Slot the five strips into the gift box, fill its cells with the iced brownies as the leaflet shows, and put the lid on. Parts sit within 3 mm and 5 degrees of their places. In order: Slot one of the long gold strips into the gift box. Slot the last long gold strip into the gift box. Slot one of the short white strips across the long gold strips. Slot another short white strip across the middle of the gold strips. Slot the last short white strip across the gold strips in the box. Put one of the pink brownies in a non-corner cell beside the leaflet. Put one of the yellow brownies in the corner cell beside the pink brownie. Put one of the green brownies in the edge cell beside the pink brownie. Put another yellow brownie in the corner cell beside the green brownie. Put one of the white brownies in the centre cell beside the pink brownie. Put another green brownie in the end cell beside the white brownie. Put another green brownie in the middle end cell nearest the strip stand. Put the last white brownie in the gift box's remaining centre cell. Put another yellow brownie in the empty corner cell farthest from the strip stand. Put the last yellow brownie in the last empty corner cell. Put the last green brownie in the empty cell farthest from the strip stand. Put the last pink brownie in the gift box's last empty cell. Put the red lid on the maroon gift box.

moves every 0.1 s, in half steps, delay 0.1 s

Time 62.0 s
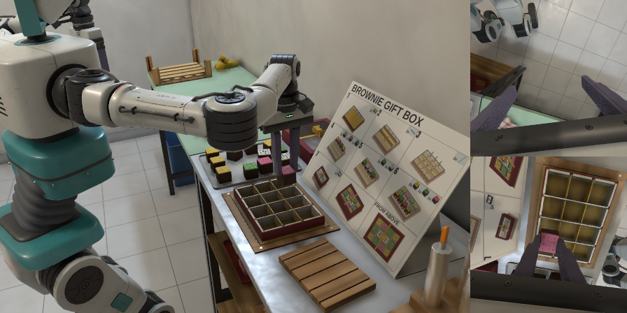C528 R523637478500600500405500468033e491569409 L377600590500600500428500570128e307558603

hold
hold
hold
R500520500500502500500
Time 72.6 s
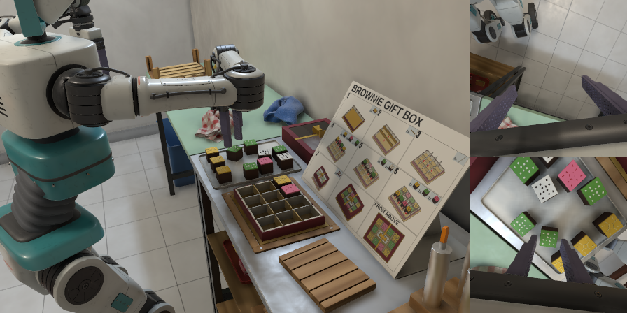C528 R488642540500600500442500419046e498574466 L377600590500600500428500570128e307558603

R502530501500498500497
R502532501
R500526500
R500514500500500500497
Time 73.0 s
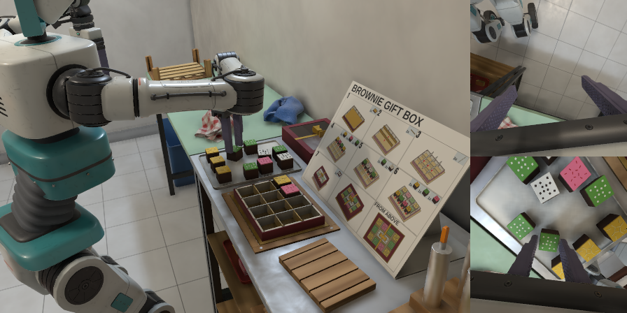C528 R488648540500600500443500418043e498577466 L377600590500600500428500570128e307558603

R500504500
hold
R500500500500500500497
hold
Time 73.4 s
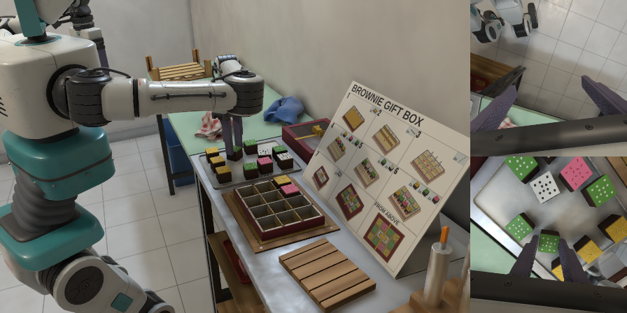C528 R488649540500600500443500418037e498577466 L377600590500600500428500570128e307558603

R500500500500500500497
hold
hold
hold
R500474500
